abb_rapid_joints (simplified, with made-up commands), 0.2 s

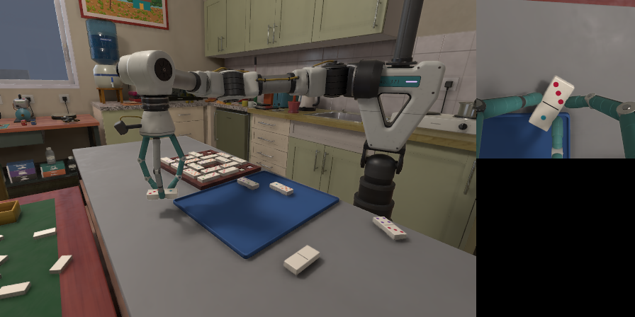R joints 87 53 -70 55 -101 97 -43, 662 -455 61, 0 1 -100, -73 -69 0, 30, tips 0 -26 199, 15 11 198, -15 11 198. Torso joints 277. Base. Camera 1035 12 330, -80 -52 -30, -55 84 2
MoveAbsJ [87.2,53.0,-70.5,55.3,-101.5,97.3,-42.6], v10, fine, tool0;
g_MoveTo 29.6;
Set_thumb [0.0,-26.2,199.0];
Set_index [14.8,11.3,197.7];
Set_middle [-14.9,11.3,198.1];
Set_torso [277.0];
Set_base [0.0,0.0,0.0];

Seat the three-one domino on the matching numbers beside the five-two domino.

MoveAbsJ [85.2,63.8,-69.0,68.5,-98.5,98.9,-32.1], v300, fine, tool0;
g_MoveTo 14.6;
Set_thumb [0.0,-9.9,195.1];
Set_index [9.8,-0.6,194.7];
Set_middle [-9.9,-1.6,195.1];
Set_base [0.0,-0.1,0.0];
